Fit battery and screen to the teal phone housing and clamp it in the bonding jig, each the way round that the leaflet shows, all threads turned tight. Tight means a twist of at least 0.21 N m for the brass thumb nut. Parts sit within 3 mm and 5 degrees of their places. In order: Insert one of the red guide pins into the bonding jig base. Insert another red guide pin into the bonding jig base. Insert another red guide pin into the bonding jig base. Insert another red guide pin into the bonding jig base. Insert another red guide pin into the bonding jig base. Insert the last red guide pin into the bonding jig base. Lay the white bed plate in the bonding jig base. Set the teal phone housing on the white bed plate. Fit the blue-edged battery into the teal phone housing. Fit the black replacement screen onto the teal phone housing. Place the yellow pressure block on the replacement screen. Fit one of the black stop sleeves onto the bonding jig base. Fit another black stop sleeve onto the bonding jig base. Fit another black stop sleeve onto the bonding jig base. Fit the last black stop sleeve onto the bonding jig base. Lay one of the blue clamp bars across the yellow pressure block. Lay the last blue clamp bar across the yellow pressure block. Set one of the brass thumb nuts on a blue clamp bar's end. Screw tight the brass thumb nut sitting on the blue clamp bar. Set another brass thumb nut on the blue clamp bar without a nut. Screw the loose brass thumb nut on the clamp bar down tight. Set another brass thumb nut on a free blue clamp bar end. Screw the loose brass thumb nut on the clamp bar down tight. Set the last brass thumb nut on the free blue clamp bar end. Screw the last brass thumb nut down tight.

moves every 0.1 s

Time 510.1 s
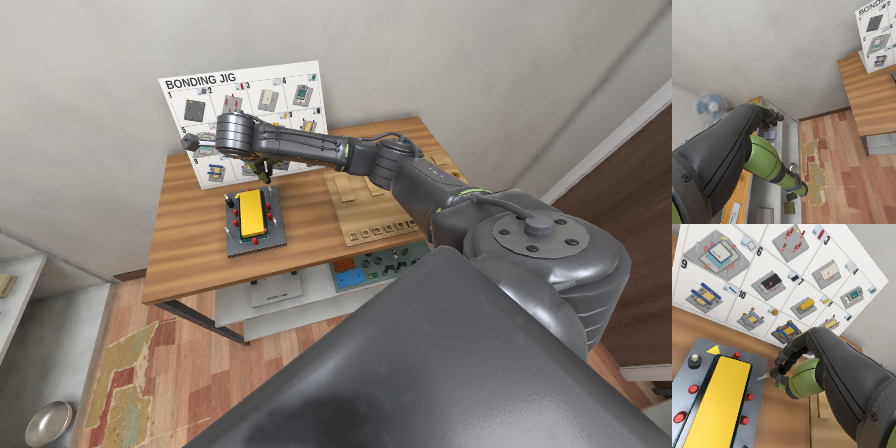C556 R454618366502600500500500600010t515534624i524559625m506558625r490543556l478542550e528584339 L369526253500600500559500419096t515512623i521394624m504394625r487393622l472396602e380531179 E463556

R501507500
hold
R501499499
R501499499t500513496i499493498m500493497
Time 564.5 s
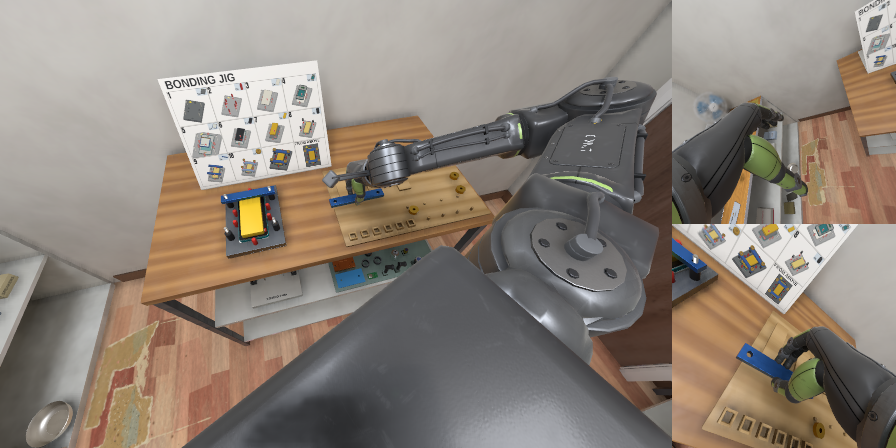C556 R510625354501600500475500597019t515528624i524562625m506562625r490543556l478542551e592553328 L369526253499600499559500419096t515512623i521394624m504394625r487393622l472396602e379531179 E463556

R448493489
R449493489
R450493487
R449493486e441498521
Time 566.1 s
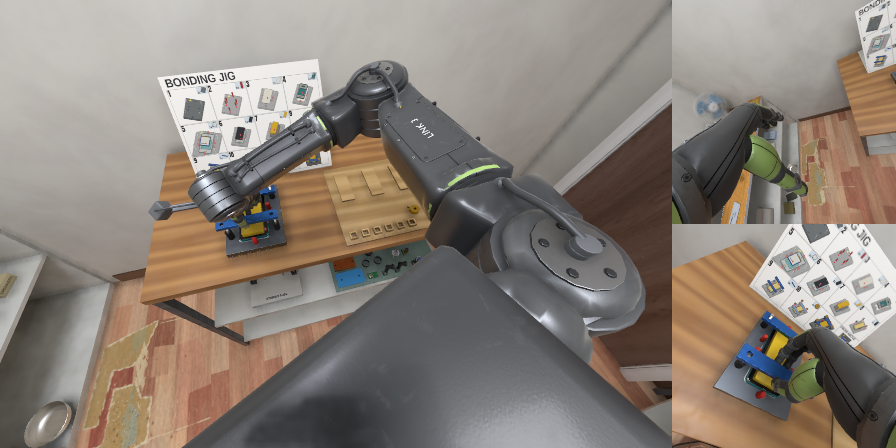C556 R445623335501600500475500597019t515528624i524562625m506562625r490543556l478542551e517554343 L369525253499600500559500419096t515512623i521394624m504394625r487393622l472396602e380530179 E463556

hold
hold
hold
hold
R503499500
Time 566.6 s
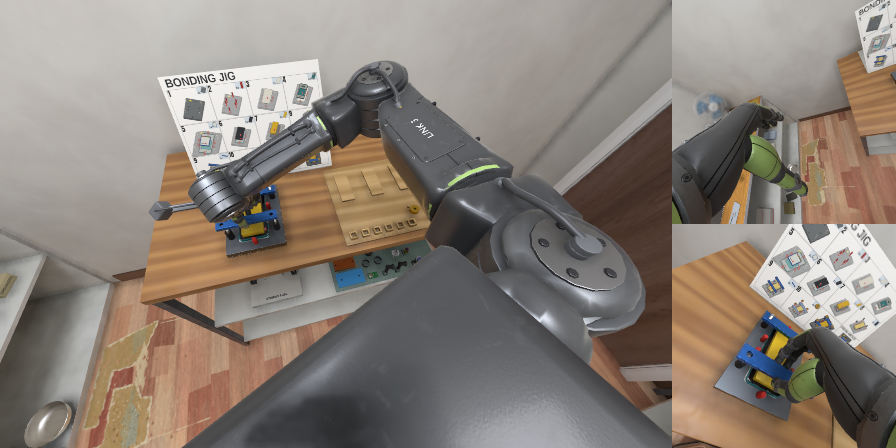C556 R445623335501600500474500597019t515528624i524562625m506562625r490543556l478542551e517554343 L369526253500600500559500419096t515512623i521394624m504394625r487393622l472396602e380531179 E463556

hold
hold
hold
hold
R501500501499501501500
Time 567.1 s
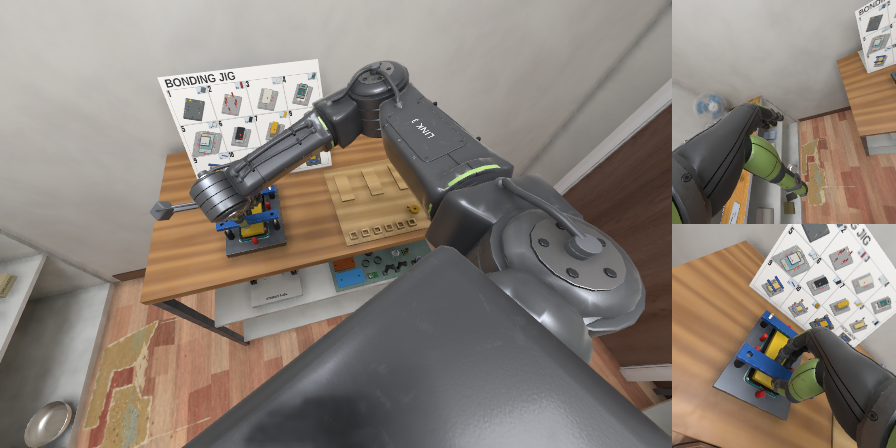C556 R445623335501600500475500597019t515528624i524562625m506562625r490543556l478542551e517554343 L369526253500600500559500419096t515512623i521394624m504394625r487393622l472396602e380531179 E463556

R501502501
R502502501499501500500t503519494i498491497
R502501500
R501500500
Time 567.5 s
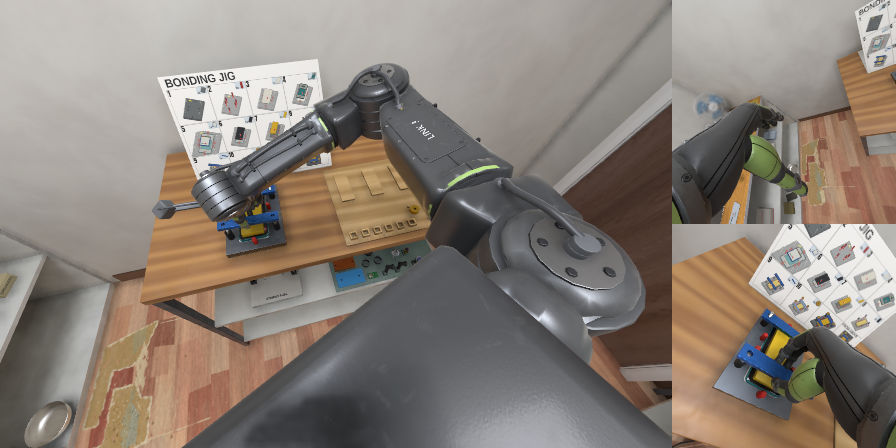C556 R445625336501600499476501597019t516528624i524562625m506562625r490543556l478542551e518555344 L369526253500600499559500419096t515512623i521394624m504394625r487393622l472396602e380531179 E463556

R501501500
R501502500
R501502499
R502503499
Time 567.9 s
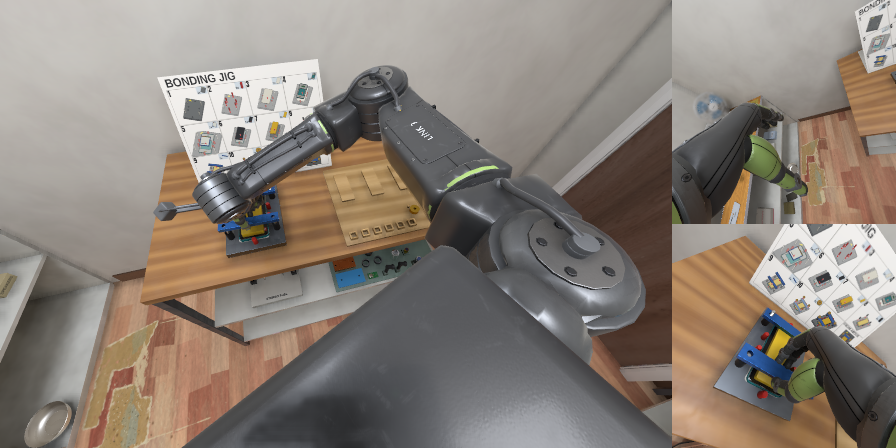C556 R445626336501600499476501597019t516528624i524562625m506562625r490543556l478542551e517556343 L369526253500600500559500419096t515512623i521394624m504394625r487393622l472396602e380531179 E463556

R502504500
R501504500
R501504500
R501505499
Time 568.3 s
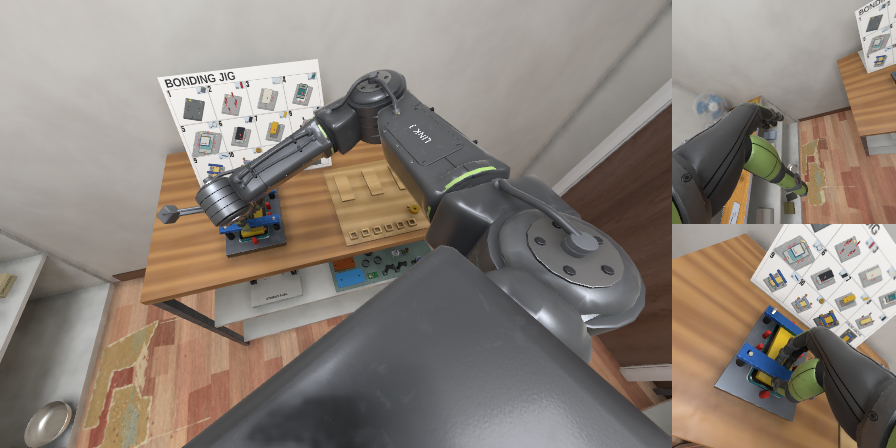C556 R445628336501600499476501597019t516528624i524562625m506562625r490543556l478542551e517557343 L369526253500600500559500419096t515512623i521394624m504394625r487393622l472396602e380531179 E463556

R501504500
R501503500
R501503500
hold
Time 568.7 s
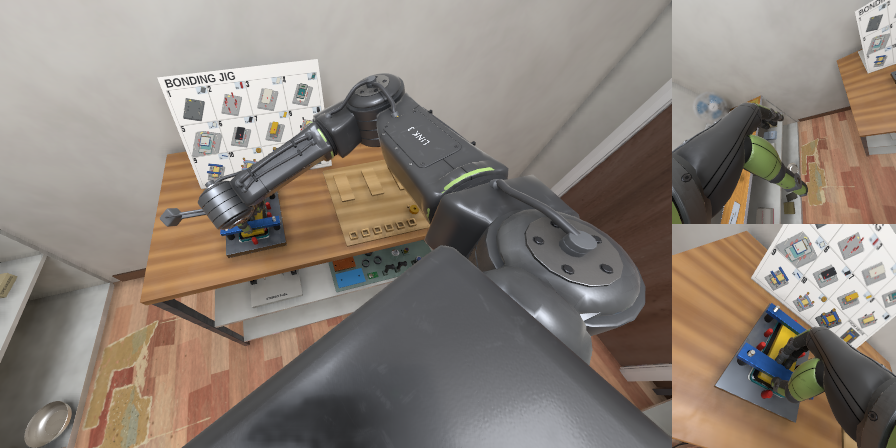C556 R445630336501600499476501597019t516528624i524562625m506562625r490543556l478542551e517558343 L369526253500600500559500419096t515512623i521394624m504394625r487393622l472396602e380531179 E463556

hold
hold
R502499499t501511497i499494498m500495498
Rt500502500i500499500m500499500
Rt500498500i500502500m500502500
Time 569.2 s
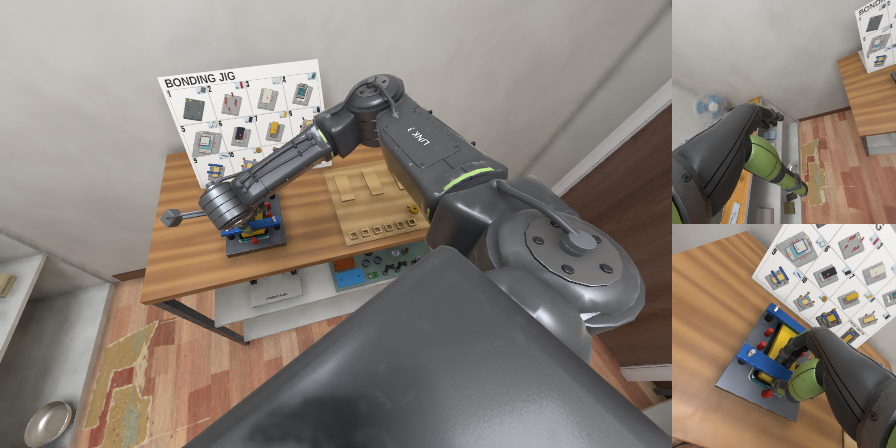C556 R445630336501600499476501597020t515528624i524562625m506563625r490543556l478542551e517559343 L369526253500600500559500419096t515512623i521394624m504394625r487393622l472396602e380531179 E463556

R501499500t500496500i500504500m500504500
Rt500493500i500509500m500509500r500499501l500499501
Rt500493500i500509500r500499502
Rt500497500i500506500r500498506l501498505
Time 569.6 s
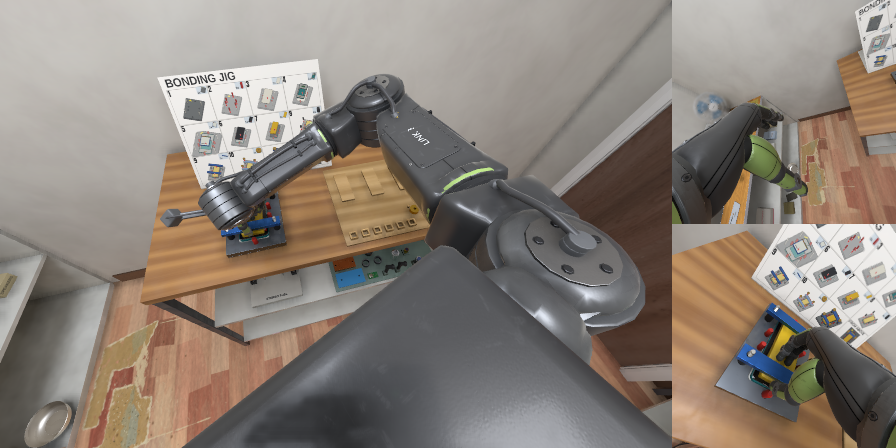C556 R445630336501600499476501597034t515521624i524570625m506570625r490542557l478541552e517559343 L369526253500600500559500419096t515512623i521394624m504394625r487393622l472396602e380531179 E463556

Rr500499504l501499504
Rr500497504
Rr500499505l501499503
R502494500
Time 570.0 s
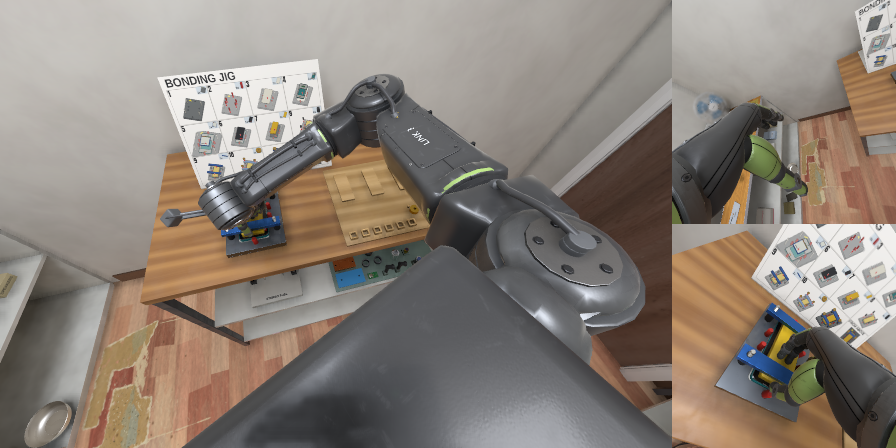C556 R445630336501600499476501597037t515521624i524572625m506572625r490540561l479540556e517559343 L369526253500600500559500419096t515512623i521394624m504394625r487393622l472396602e380531179 E463556

R503483500l500499503e503487502
R510477505500499500500
R525481515500498500500r500500501
R540490523500498500500l500500501
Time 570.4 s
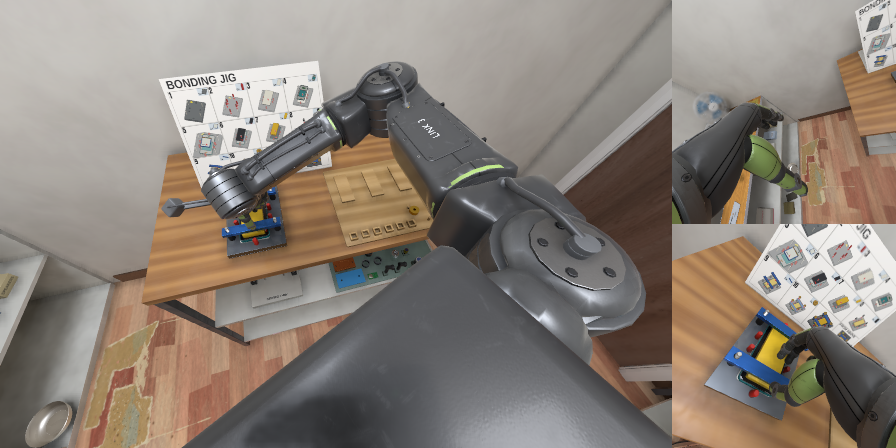C556 R450624339501600499474501597037t515521624i524572625m506572625r490540565l479539559e524554345 L369527253500600500559500419096t515512623i521394624m504394625r487393622l472396602e380531179 E463556

R547494528500497501500e556492508
R549499529500497500500e558493504
R548501529500497500500e557495499
R547502528500497500500e556496495
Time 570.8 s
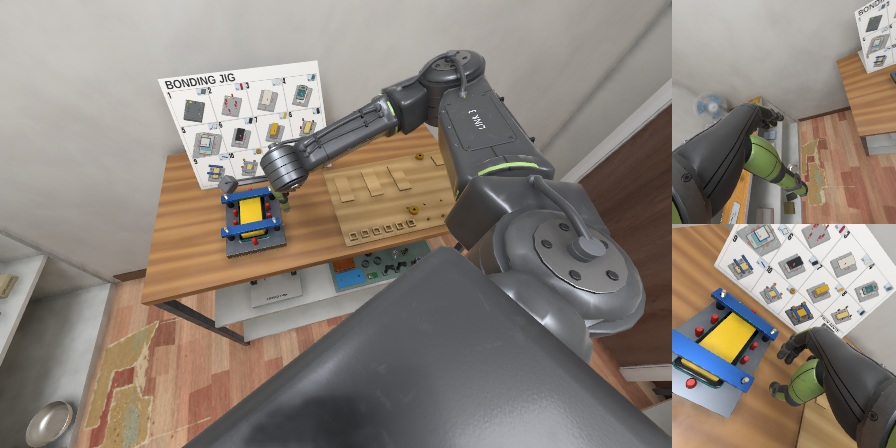C557 R470623351500600499470501595037t515521624i524572625m506572625r490540566l478539560e548552347 L369526253499600499559500419096t515512623i521394624m504394625r487393622l472396602e379531179 E463556

R547502528500496500500e555497490
R548502528500496499500
R549502529501497500500
R549503529501497500500
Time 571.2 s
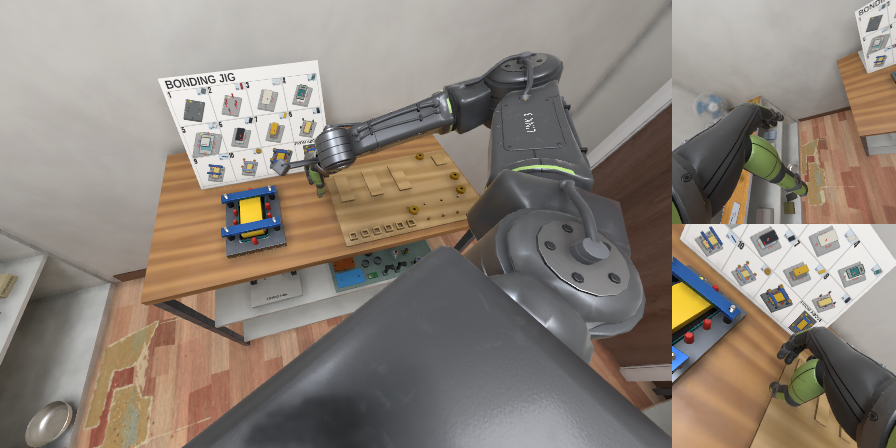C556 R490624363501600499465501594037t515521624i524572625m506572625r490540566l478539560e572551341 L369526253500600500559500419096t515512623i521394624m504394625r487393622l472396602e379531179 E463556

R548503528500497500500
R547502528500497500500
R547502528500497500500
R547502528500497500500
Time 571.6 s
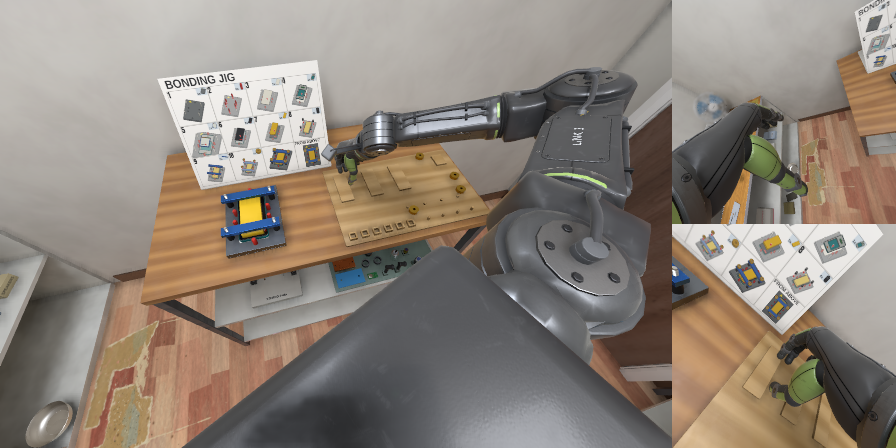C556 R511626375501600499461501592037t515521624i524572625m506572625r490540566l478539560e589552331 L369526253499600500559500419096t515512623i521394624m504394625r487393622l472396602e379531179 E463556

R547502528501497500500
R548502528501496499500
R548501528500496499500
R547501528500497500500
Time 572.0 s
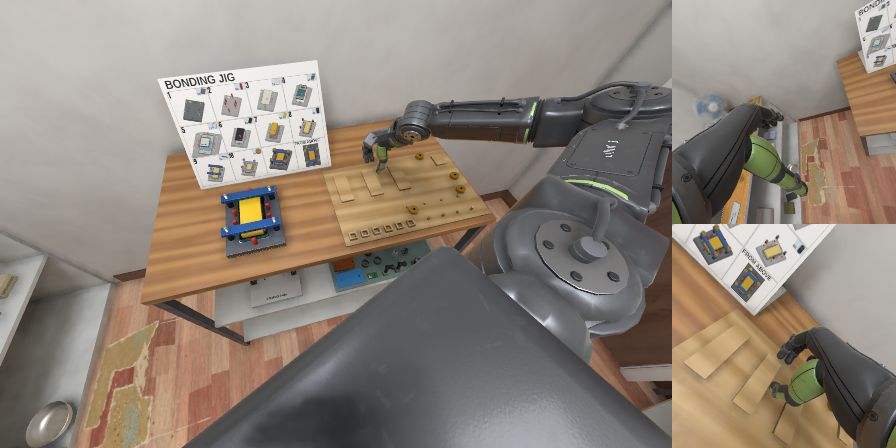C556 R531627388501600499456501590037t515521624i524572625m506572625r490540566l478539560e598552322 L369526253499600499559500419096t515512623i521394624m504394625r487393622l472396602e379531179 E463556

R547502527501497500500
R547502527501496500500
R547502527500496500500
R546503527500496500500
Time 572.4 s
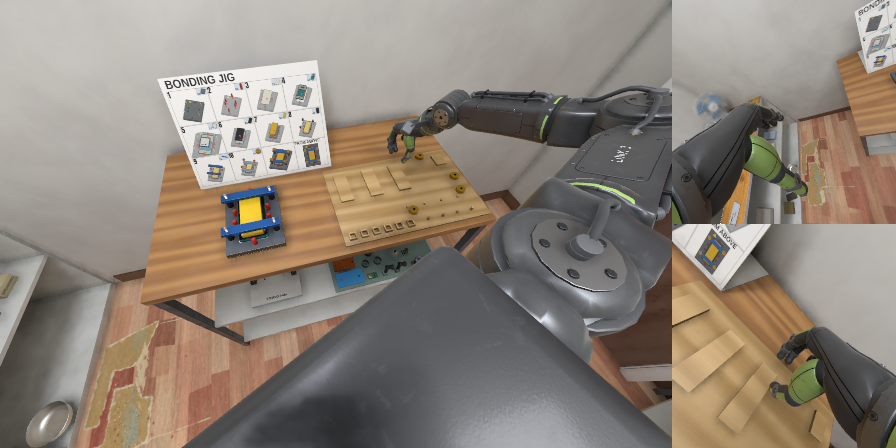C556 R552628400501600499452501588037t515521624i524572625m506572625r490540566l478539560e600552320 L369526253499600499559500419096t515512623i521394624m504394625r487393622l472396602e379531179 E463556

R543505526501496500500
R539506524501497500500
R532507519501498500500e487500513 Le500501500
R523509513501498500500
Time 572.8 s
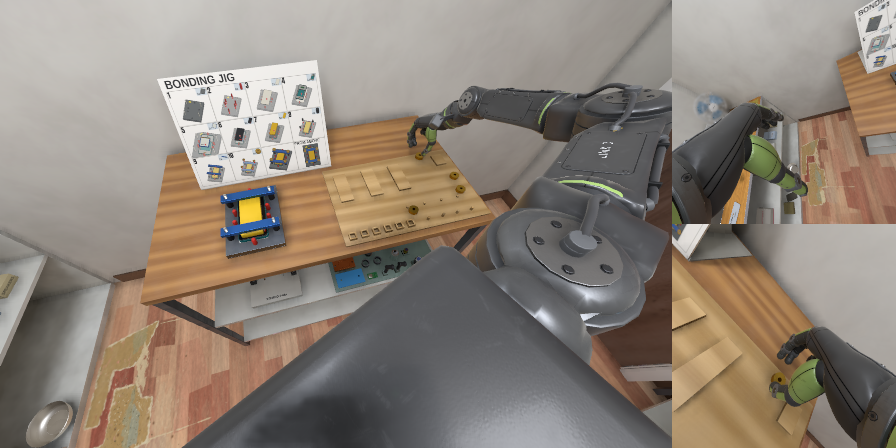C557 R569632410500600500448501586037t515521624i524572625m506572625r490540566l478539560e596553324 L369526253499600499559500419096t515512623i521394624m504394625r487393622l472396602e379531179 E463556

R512510508
R505511502500500499500
R501505500
hold
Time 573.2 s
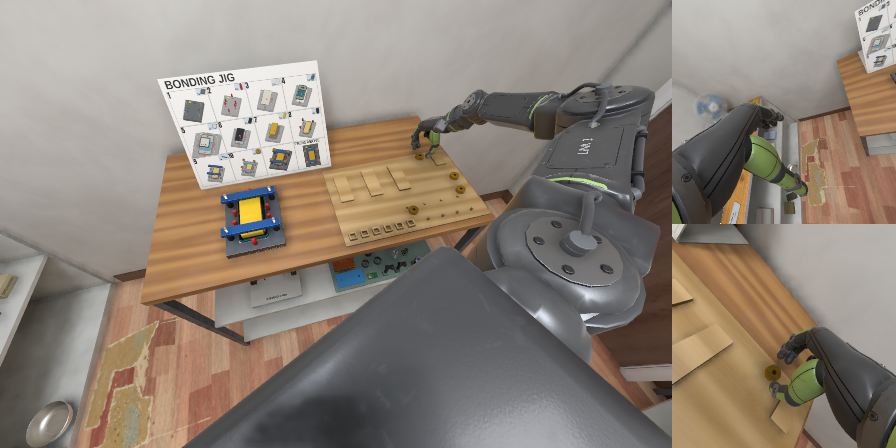C557 R573636412501600500448501585037t515521624i524572625m506572625r490540566l478539560e593554327 L369526253499600499559500419096t515512623i521394624m504394625r487393622l472396602e379531179 E463556

hold
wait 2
R499499498
R498498497
hold
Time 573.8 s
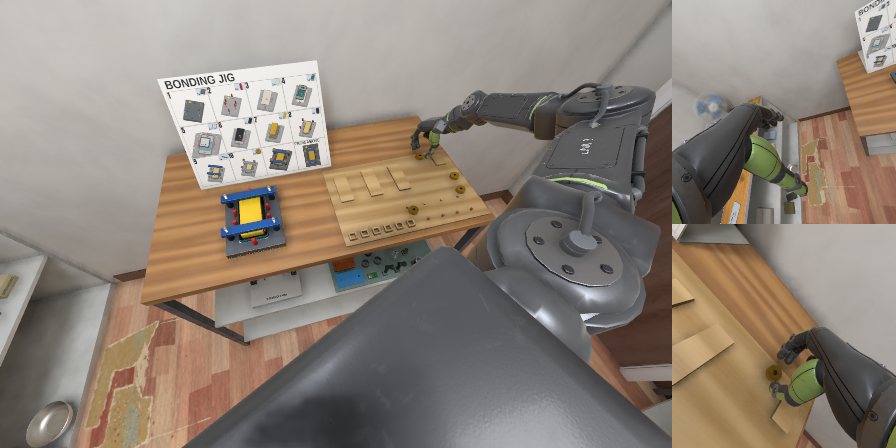C557 R572636412501600500448500585037t515521624i524572625m506572625r490540566l478539560e594554326 L369526253499600499559500419096t515512623i521394624m504394625r487393622l472396602e379531179 E463556

hold
R500505499
R500510500
R500511500
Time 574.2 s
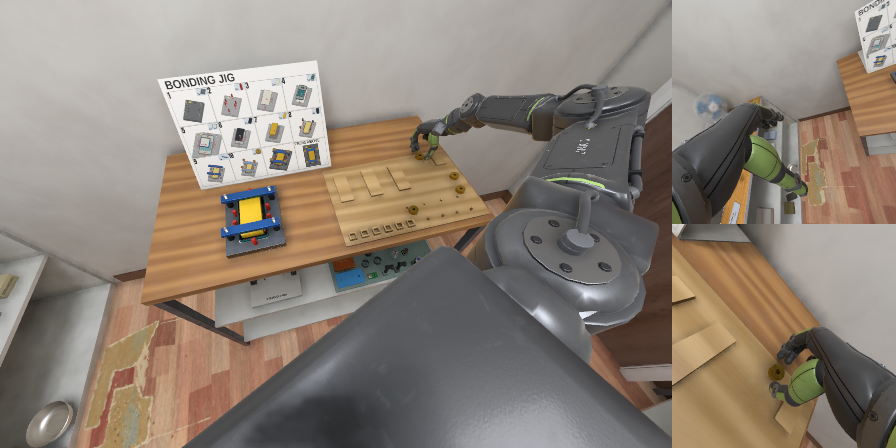C556 R573638412501600500448501585037t515521624i524572625m506572625r490540566l478539560e593555327 L369526253499600499559500419096t515512623i521394624m504394625r487393622l472396602e379531179 E463556

R500509499
R500504499
hold
hold
hold
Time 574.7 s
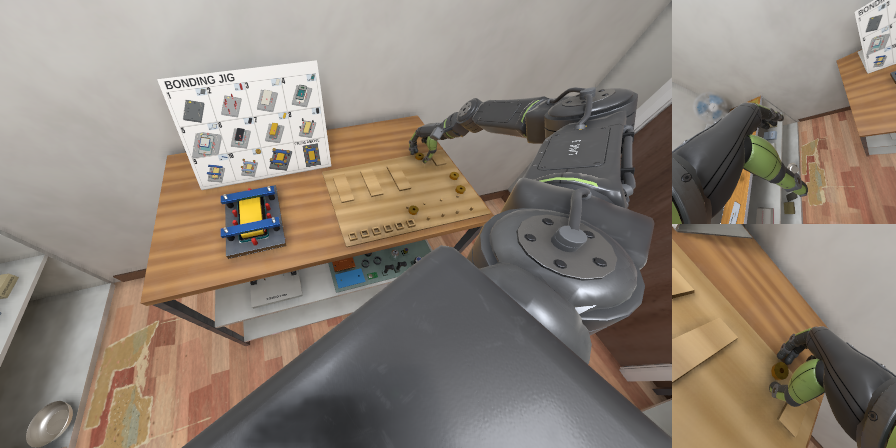C557 R573641412501600500448500585037t515521624i524572625m506572625r490540566l478539560e592556328 L369526253499600499559500419096t515512623i521394624m504394625r487393622l472396602e379531179 E463556

Rt500505500i500496500m500495500
hold
Ri500496500m500495500
Rt500504500i500496500m500495500
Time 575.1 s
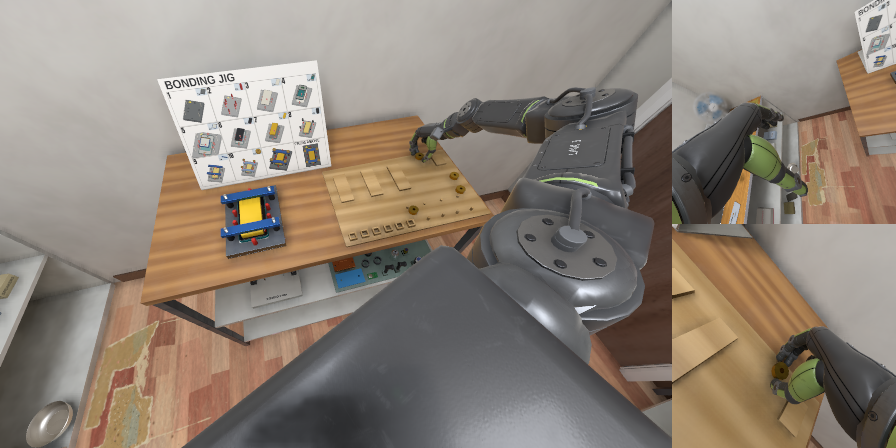C557 R573641412501600500448500585027t515526624i524568625m506567625r490540566l478539560e592556328 L369526253499600499559500419096t515512623i521394624m504394625r487393622l472396602e379531179 E463556

Ri500496500m500495500
Rt500503500i500496500m500495500
Rt499499500i500495500m500501500
Ri500495500m500501500
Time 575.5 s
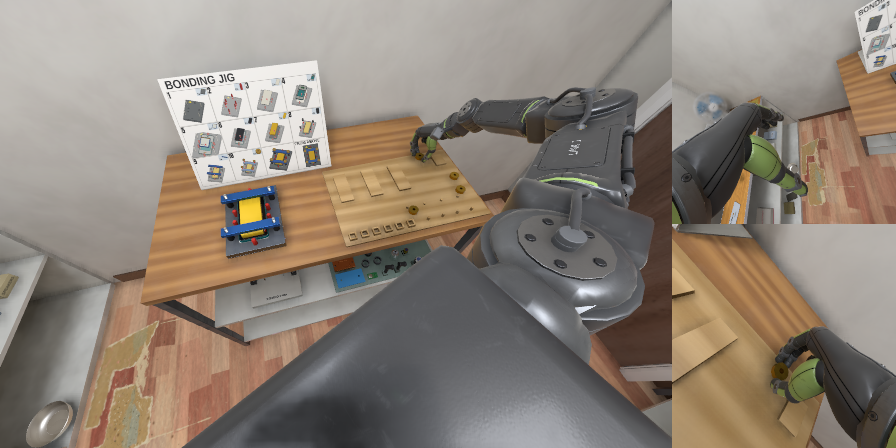C557 R573641412501600500448500585023t515526625i524564625m506564626r490540566l478539560e592556328 L369526253499600499559500419096t515512623i521394624m504394625r487393622l472396602e379531179 E463556

Rt500501500i499500500m500498500
Rt501508499i499499500m500495499r500500499l501501499
Rt501511498i499499499m500494498r500500497l501500497
Rt501509498m500496498
